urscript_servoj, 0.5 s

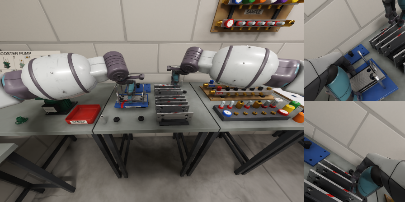R joints 131 47 -92 104 52 -67 65, 878 -171 900, 16 0 -99, 99 -1 16, 0, tips 22 46 153, 30 65 155, 6 66 155. L joints 124 45 -84 114 55 -82 68, 776 109 877, 1 3 -100, -100 2 -1, 53, tips 21 -19 153, 29 -92 155, 6 -92 155. Torso joints 267. Base. Head -1 37. Camera 268 -2 1229, 79 -2 -61, -2 -100 0
servoj([2.2821, 0.8238, -1.6075, 1.8067, 0.9011, -1.1645, 1.1417]) # right
rq_move(255) # right
set_thumb([0.022, 0.046, 0.153]) # right
set_index([0.030, 0.065, 0.155]) # right
set_middle([0.006, 0.066, 0.155]) # right
servoj([2.1711, 0.7825, -1.4668, 1.9878, 0.9523, -1.4281, 1.1906]) # left
rq_move(141) # left
set_thumb([0.021, -0.019, 0.153]) # left
set_index([0.029, -0.092, 0.155]) # left
set_middle([0.006, -0.092, 0.155]) # left
set_torso([0.267])
set_base([0.000, 0.000, 0.0000])
set_head([-0.0245, 0.6535])

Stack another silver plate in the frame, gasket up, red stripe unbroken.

servoj([2.3544, 0.8331, -1.5705, 1.8747, 0.8700, -1.2170, 1.1773]) # right
set_thumb([0.023, 0.059, 0.149]) # right
set_index([0.030, 0.057, 0.152]) # right
set_middle([0.006, 0.061, 0.153]) # right
servoj([2.1902, 0.7803, -1.4553, 1.9869, 0.9748, -1.4442, 1.1827]) # left
rq_move(128) # left
set_thumb([0.021, -0.015, 0.153]) # left
set_index([0.030, -0.096, 0.155]) # left
set_middle([0.005, -0.096, 0.155]) # left
set_base([0.000, 0.000, -0.0001])
set_head([-0.0256, 0.6536])
